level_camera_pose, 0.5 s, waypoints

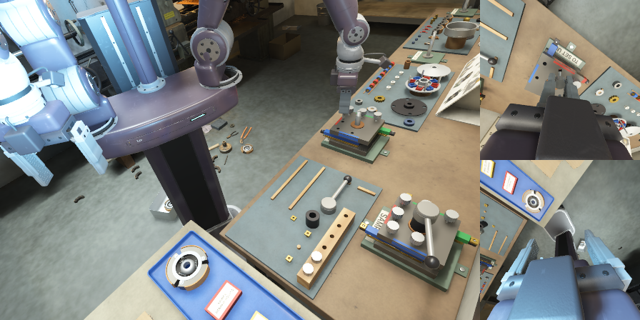R -350 283 339, 0 100 0, -99 0 -12, 94. L 243 482 714, 0 100 0, 34 0 94, 21. Base. Camera 613, -11 67 74, 99 16 0
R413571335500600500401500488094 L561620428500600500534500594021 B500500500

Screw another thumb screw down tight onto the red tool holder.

L561622429499600500534500594000
